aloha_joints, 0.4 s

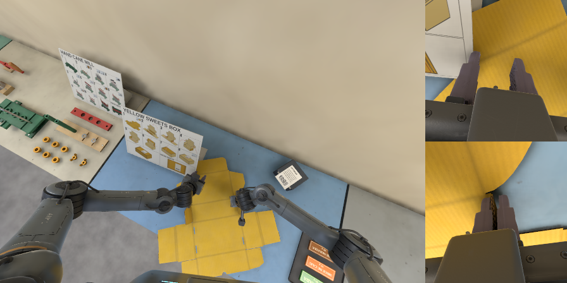R joints 15 31 -66 93 -52 -55 104, 259 -116 23, 1 5 -100, 19 -98 -4, 9. L joints 32 37 -102 100 16 -52 69, 358 86 72, 54 -18 -82, -33 -94 -1, 41. Torso joints 717. Base. Camera 216 6 944, 36 4 -93, 10 -99 0
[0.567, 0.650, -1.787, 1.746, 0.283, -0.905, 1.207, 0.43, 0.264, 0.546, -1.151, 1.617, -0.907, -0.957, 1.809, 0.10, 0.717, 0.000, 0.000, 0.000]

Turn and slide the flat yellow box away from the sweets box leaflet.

[0.562, 0.658, -1.789, 1.767, 0.283, -0.961, 1.224, 0.55, 0.264, 0.536, -1.149, 1.612, -0.891, -0.947, 1.797, 0.00, 0.716, 0.000, 0.000, 0.000]
